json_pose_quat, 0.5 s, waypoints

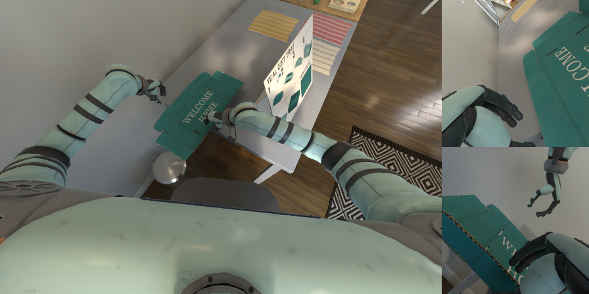R 414 81 855, 9 20 -98, 41 88 22, 37, tips 13 14 105, 17 64 105, 3 64 106. L 501 308 902, 0 0 -100, -99 12 0, 31, tips 12 -18 104, 18 -61 105, 4 -61 105. Base. Head 6 63. Camera 92 8 1400, 38 4 -92, 10 -100 -1
{"right": {"position": [0.414, 0.081, 0.855], "rotation": [0.024, 0.216, 0.970, 0.108], "gripper": 0.037, "thumb": [0.013, 0.014, 0.105], "index": [0.017, 0.064, 0.105], "middle": [0.003, 0.064, 0.106]}, "left": {"position": [0.501, 0.308, 0.902], "rotation": [0.001, 0.662, -0.750, 0.000], "gripper": 0.031, "thumb": [0.012, -0.018, 0.104], "index": [0.018, -0.061, 0.105], "middle": [0.004, -0.061, 0.105]}, "base": [0.000, 0.000, 0.000], "head": [0.099, 1.100]}

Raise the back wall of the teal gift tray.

{"right": {"position": [0.436, 0.100, 0.887], "rotation": [0.018, 0.349, 0.935, 0.058], "thumb": [0.013, 0.014, 0.104], "index": [0.017, 0.063, 0.105], "middle": [0.003, 0.064, 0.105]}, "left": {"thumb": [0.013, -0.017, 0.105], "middle": [0.004, -0.061, 0.106]}}
